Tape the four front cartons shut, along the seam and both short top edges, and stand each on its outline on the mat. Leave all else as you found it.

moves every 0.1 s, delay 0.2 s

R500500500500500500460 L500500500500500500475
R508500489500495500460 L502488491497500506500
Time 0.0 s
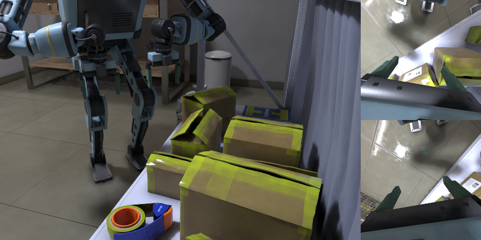C523 R426590512500600499588500547110e350539504 L483588541500600500589500546110e535539597

R520500472500486500460 L504470476492500515500
R528501461500481500464 L506458466488500521500
R530501459500480500500 L506455464488500523500
R530500458500480500500 L506454465488499523500
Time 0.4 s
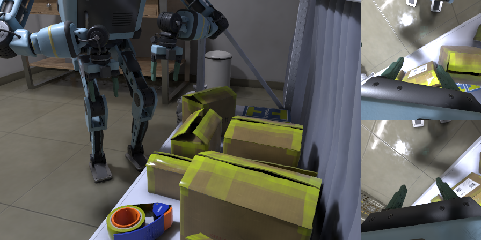C523 R432590504500600499581501559068e354538501 L484580534485599493588516545085e538537598

R529500458500480500500 L507454465487499523500
R529500459500480499500e531484484 L507453465487500523500
R529500460500480499500e532483486 L508453465488500523500
R521500470500486500500e525488491 L506465475491499517500
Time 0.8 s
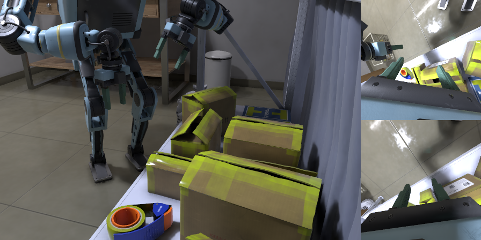C523 R445591486499600500559500580054e368533494 L486560519453585475575553539085e544532600

R509500487500494500500 L502485489
L499497498499500501500
hold
L500501501
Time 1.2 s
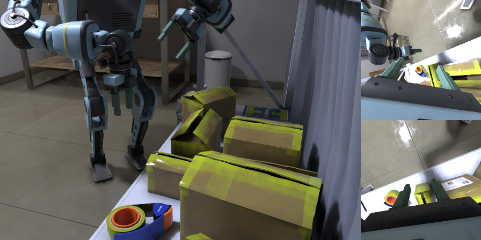C523 R453591476499600501545499589054e378528489 L488548510437571467563571533085e545531599

hold
hold
L500501500
L500502501
hold
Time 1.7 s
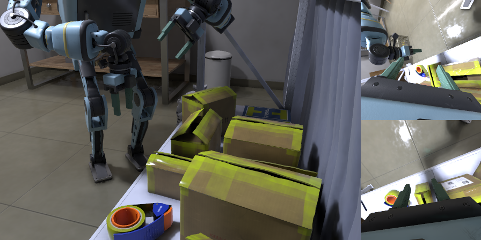C523 R452591476500600501545500589054e378528489 L488548511437571467563571532085e545531599

L500500500
hold
hold
B501498501
B502496503
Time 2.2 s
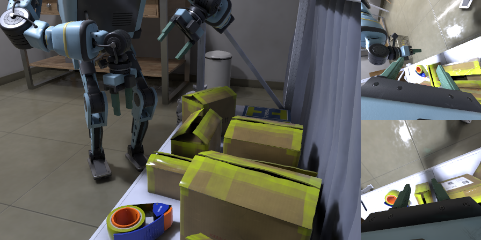C523 R452591476500600501545500589054e378528489 L488548511437571467563571533085e545531599

B503493504
B504491506
B505488508
B506485510
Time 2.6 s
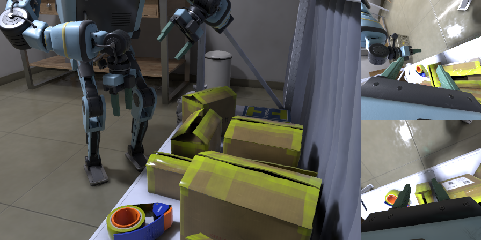C523 R452591475500600501544500590054e377528488 L487548509438571467563571533085e543531599

B507483511
B508481512
B509479514
B510476516
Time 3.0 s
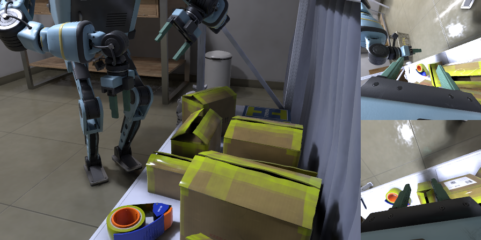C523 R451591470500600501541500591054e376528481 L486548506439571465562571535085e539531597

B511474517
B512472518
B513470519
B514469520
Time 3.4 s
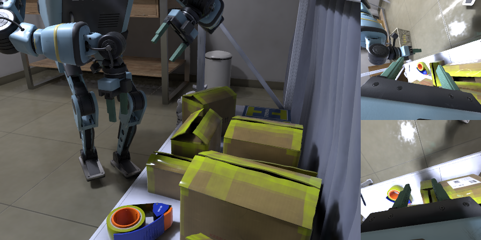C523 R451591463500600500537500593054e375528471 L483548500441571462560571538085e532531594

B514468521
B515466523
B516465523
B516464524
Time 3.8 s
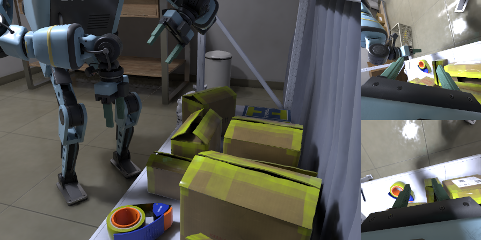C523 R450591453499600500531500595054e374528457 L480548493443571458557571542085e524531590

B516463524
B516462525
B517461525
B517461525
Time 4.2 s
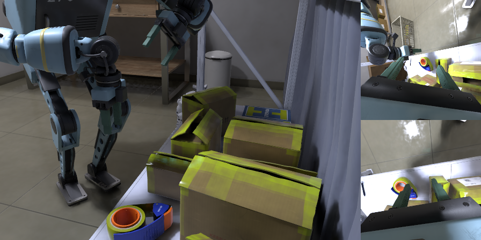C523 R450591442499600500524500597054e374528440 L477548484447571454554571546085e514531584

B517461525
B517461526
B517461526
B517462525
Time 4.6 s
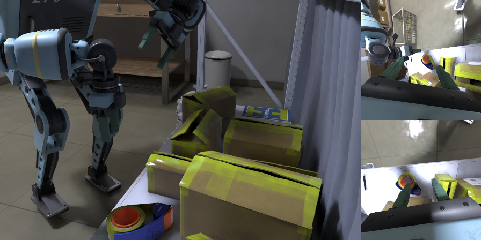C523 R451591430499600500516500599054e376528422 L475548474450571450550571550085e503531576

B517463525
B516463524
B516464523
B515465523
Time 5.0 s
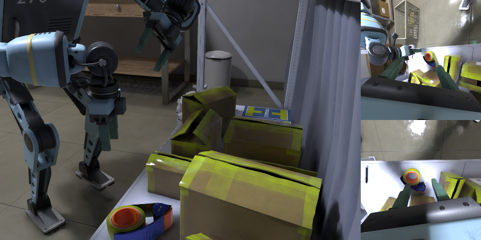C523 R453591419499600500508500600054e379528405 L474548464454571446546571554085e494531568

B515466522
B514468521
B513470520
B513472519
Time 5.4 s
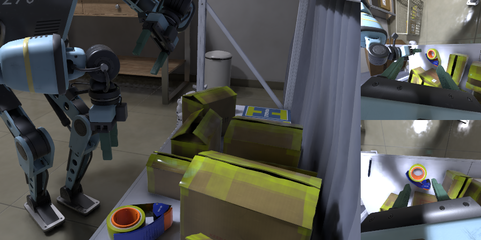C523 R456591408499600500501500600054e382528389 L473548455458571443542571557085e486531560

B512473518
B511475516
B510477515
B509479514
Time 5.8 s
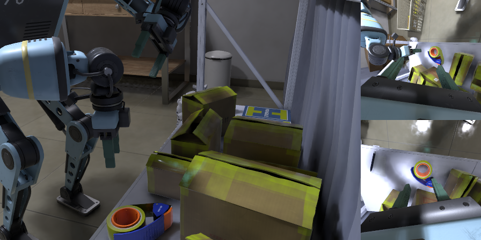C523 R459591400499600500496500600054e387528377 L473548448462571441539571559085e479531554

B507481512
B506484510
B506487509
B505489507
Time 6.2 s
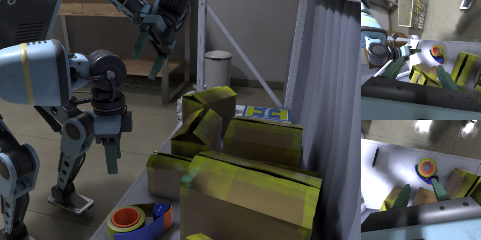C523 R461591394499600500492500600054e390528367 L473548443464571439536571561085e475531548

B504491505
B502494504
B501497502
hold
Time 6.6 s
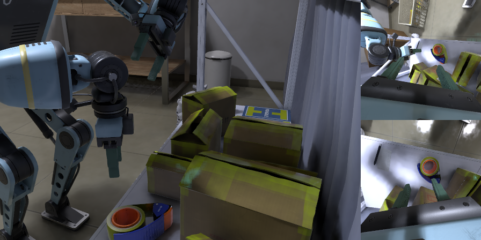C523 R462591392499600500490500599054e392528362 L473548440465571439535571562085e473531545

hold
hold
R500504500e498509503 L500504500e499505499
R499512501e496522507 L500512500e498514499
R498521501500500501500e496532509 L500520500e498522499
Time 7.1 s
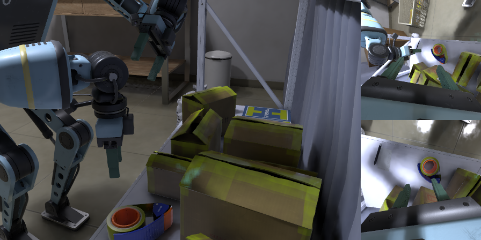C523 R462591391499600500489500599054e392528362 L473548440465571439535571562085e472531545

R500526501e497535509 L499525500500500501500e498526499
R500526500500500500500e497534507 L499526500e499526499
R500523500e497531505 L500523500e500525499
R501521501e499529504 L500521500e501524499
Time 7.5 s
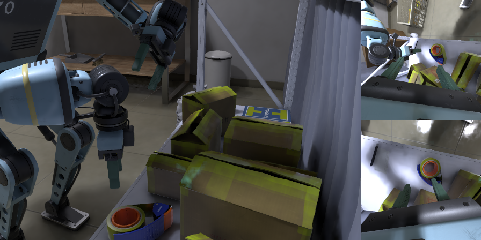C523 R462599392499600500490499599054e390540365 L473556440465571439535571562085e471540544

R500520501e499529504 L500520500e502523499
R500519500e499529503 L501519500e503523499
R501517499e499530504 L501517500e503523498
R501513499e499530504 L500513500e505522498
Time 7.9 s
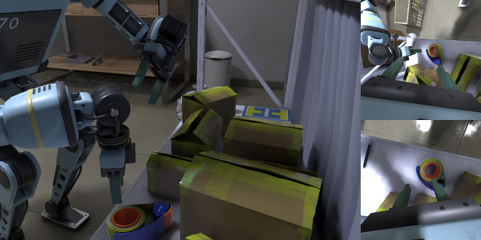C523 R462609392499600501490499599054e390554367 L473567440465571439534571562085e472550544

Re499522504 L499505499500500499500e505515498
L500500500
hold
hold
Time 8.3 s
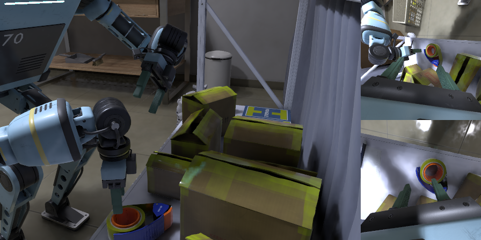C523 R462615391499600500490499599054e389566369 L473572440465571439535570562085e473559543

hold
R501516501500499499500
R502531501
R501536501
